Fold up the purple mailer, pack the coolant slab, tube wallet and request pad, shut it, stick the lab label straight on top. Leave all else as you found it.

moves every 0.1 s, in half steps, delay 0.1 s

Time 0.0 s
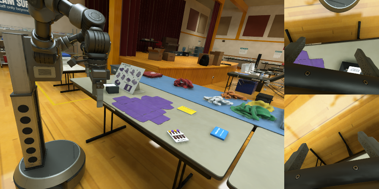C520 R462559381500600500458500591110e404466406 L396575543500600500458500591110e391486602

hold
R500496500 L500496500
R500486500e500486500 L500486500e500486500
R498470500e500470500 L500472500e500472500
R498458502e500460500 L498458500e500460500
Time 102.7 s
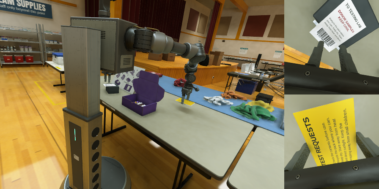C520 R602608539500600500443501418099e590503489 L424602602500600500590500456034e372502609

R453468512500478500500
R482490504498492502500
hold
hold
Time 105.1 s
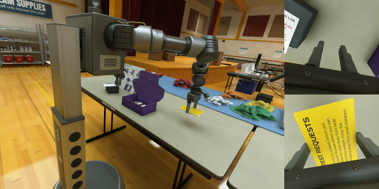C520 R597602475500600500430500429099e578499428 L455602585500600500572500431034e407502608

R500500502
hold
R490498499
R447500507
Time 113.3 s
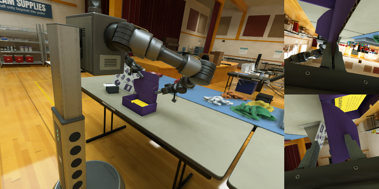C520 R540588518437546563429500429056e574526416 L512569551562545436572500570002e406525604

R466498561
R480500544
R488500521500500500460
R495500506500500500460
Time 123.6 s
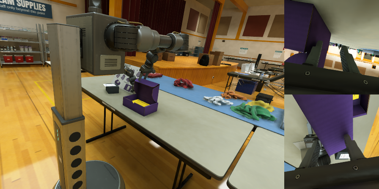C520 R508574547473593527429500429054e557494478 L516615559551546427582500557040e429542590

L498500496
hold
hold
hold
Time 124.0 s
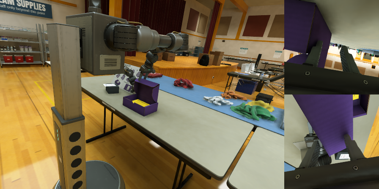C520 R508574547473593526429500429054e557494478 L515615559551546427582500557040e428543590

R488512477500496500500
R476522456500494500500
R473530451e511516487
R474534457
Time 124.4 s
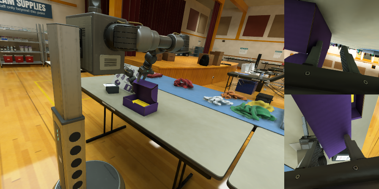C520 R504578541473593526431500427054e559497476 L515615558551546427582500557040e428543590

R475538465
R475542467500498500508
R479552472
R484554478498500500518
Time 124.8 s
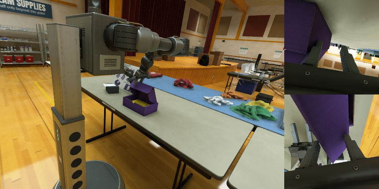C520 R498586534472592526432500427062e559503475 L515615558551546427582500557040e428543590

R489556485
R493554489
R495546491
R495536491
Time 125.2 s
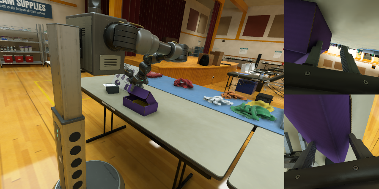C520 R496595532473593526432501427073e558511475 L515615558551546427582500557040e428543590

R495530491
R495528493
R495528493
R495526491e496516500
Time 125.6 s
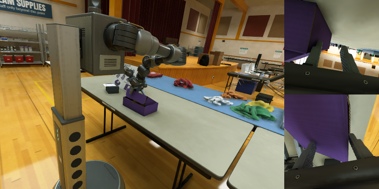C520 R494600530473593526431501427073e557515475 L515615558551546427582500557040e428543590

R495526491e498510500
R495528493e496516500
R495530493
R497530494
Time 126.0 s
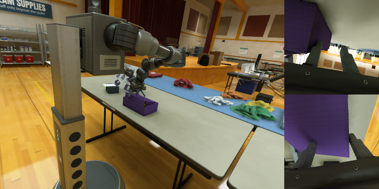C520 R493605528473593527431501427073e557518475 L515615558551546427582500557040e428543590

R498528496
R500526498
R500518498
R500514500
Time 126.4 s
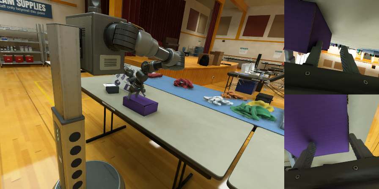C520 R492609528474593527432502427073e556521474 L515615558551546427582500557040e428543590

hold
hold
hold
hold
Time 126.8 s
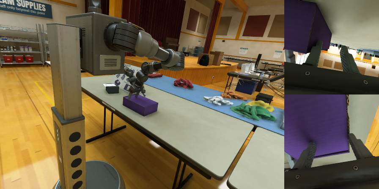C520 R492610528473593526431500427072e556522474 L515615558551546427582500557040e428543590

R500486500 L494496518
R502468496 L486488537500498500486
R516450483498500498500 L469468553500486500500e442478535
R532446465496500496500 L452450560500474498500e393474548
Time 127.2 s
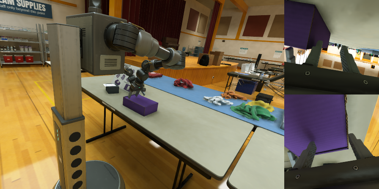C520 R494604526473593525432500427072e558517474 L512612565554546429580500561040e423540594

R554462443495500493500 L444442559511470491500e367476543
R572486421491500491500 L443446549526474482500
R583498412491500491500e545474428 L453460532547480472500
R587502410491500491500e544474422 L462470522568484462500
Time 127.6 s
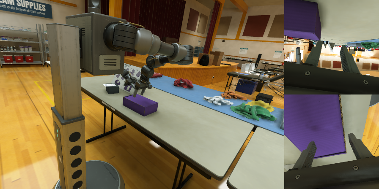C520 R508599511479596520431500427072e567510461 L500601576572550451565477572026e395535601

R587502410489500489500e538476423 L462474516576486457500
R583500412489500489500e534476421 L460476514576488457500
R583500414491500491500e528476416 L458478516578488459500
R585500412491500491500 L458478516578486457500
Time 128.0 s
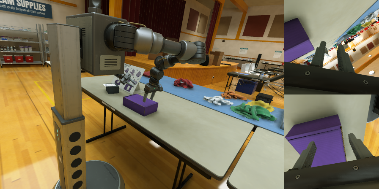C520 R527599492486598514431500427072e575504443 L492595580590542486543424548026e375535598

R585500410489500489500 L460478514578486457500
R583502412489500489500 L464480515574488461500
R583502414489500489500e510480419 L477488510547492474500
R585500412489500489500e506478414
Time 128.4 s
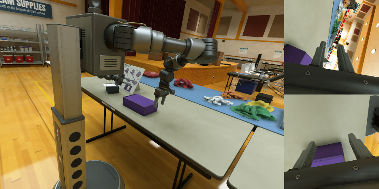C520 R545599472494600506431500427072e578500423 L485591582598519509518402506026e367544592

R585500412491500489500e500482412
R578502419491500491500 L502502498
R549500446
R518498482
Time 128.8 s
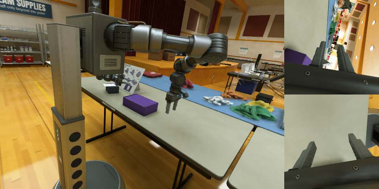C520 R560599456499600501431500427072e578498407 L485591582598517510517402505026e367544591

hold
hold
hold
hold
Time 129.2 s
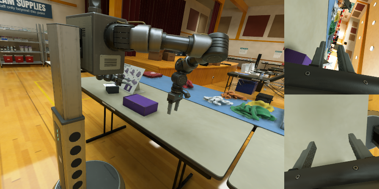C520 R560599456500600500431500427072e578498407 L485591583598517510517402506026e367544591

L502500496
L502500498
hold
hold
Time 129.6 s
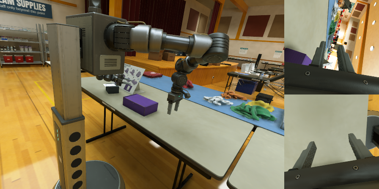C520 R560599456500600500431500427072e578498407 L485591582598517510517402506026e367545591

hold
B499500501
B495500511
B488500528
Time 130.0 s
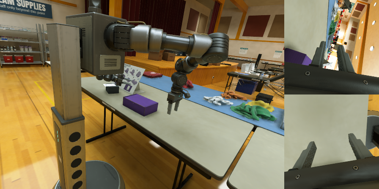C520 R560599456500600500432500427072e578498407 L484591582598517510517402506026e367545591

R496498502 B483499542
L490498499 B481499544
B484500535
B492500516
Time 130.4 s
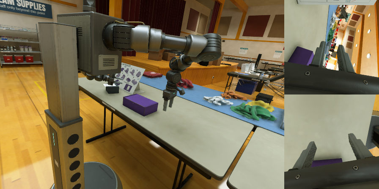C520 R552598469500600500442500418072e577498423 L460591583596517523516402508026e343544575

R508504497500500500500 L512500499
hold
hold
hold
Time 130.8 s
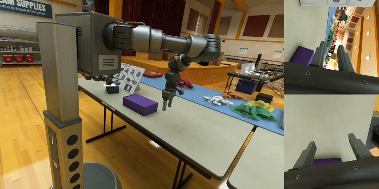C520 R553600469500600500442500418072e577498423 L461591583596518524516402508026e342545575

hold
hold
hold
hold
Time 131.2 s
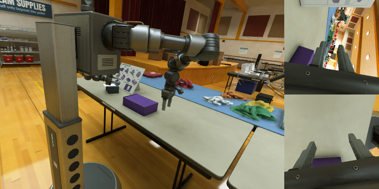C520 R552599469500600500443500418072e577498423 L460591583596517524516402508026e342545575

L500500500
hold
L479502506
L436510520
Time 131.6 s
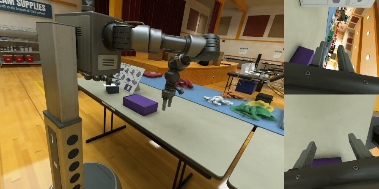C520 R552599469500600500443500418072e577498423 L459591583596517524516402508026e341544575

L396518534
L382520539
L380520539
L384520539
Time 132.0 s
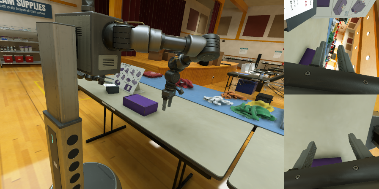C520 R552599469500600500443500418072e577498423 L435595591596517524516402508026e328535571

L386520539500498498500
L384520539
L401518531e481484490
L448508517
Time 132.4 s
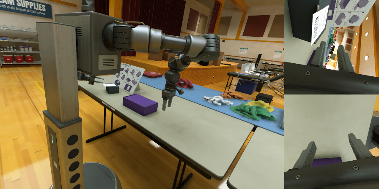C520 R552599469500600500443500418072e577498423 L411599599595517524515402508026e321530568

L487502505
hold
hold
L504536504500502500500
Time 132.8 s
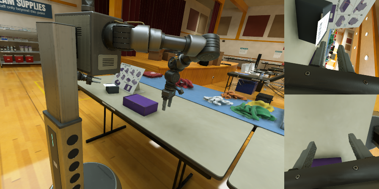C520 R553599469500600500443500418072e577498423 L409600600596517525515401508026e321530568

L507566507
L517556508500502500500
L525526508
L537510510
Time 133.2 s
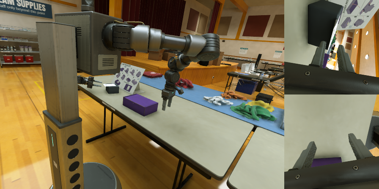C520 R552599469500600500443500418072e577498423 L412610602596516523515401508026e327540567

L541502508
L528500505
hold
hold
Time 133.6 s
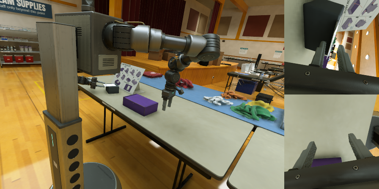C520 R553599469500600500443500418072e577498423 L418610603596517523515401508026e329542568

L498500500500500500474
hold
hold
L500500500
